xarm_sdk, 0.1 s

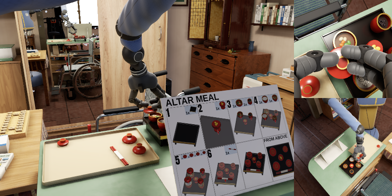R 989 -172 126, 46 -1 -89, 30 -94 17, 7, tips 0 -18 159, 15 6 159, -15 18 160. Base. Camera 117 -638 502, 83 46 -33, 48 -87 0
arm.set_servo_cartesian([989.1, -171.8, 126.1, 169.2, -25.6, 22.3])
arm.set_gripper_position(41)
arm.move_thumb(0.0, -18.0, 158.8)
arm.move_index(15.2, 5.8, 158.6)
arm.move_middle(-15.2, 17.6, 160.2)
base.move(0.0, 0.0, 0.0)

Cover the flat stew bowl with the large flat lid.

arm.set_servo_cartesian([999.8, -173.9, 119.3, 168.9, -26.0, 22.4])
arm.set_gripper_position(0)
arm.move_thumb(0.0, -15.3, 156.7)
arm.move_index(15.2, 5.6, 158.5)
arm.move_middle(-15.2, 14.1, 159.0)
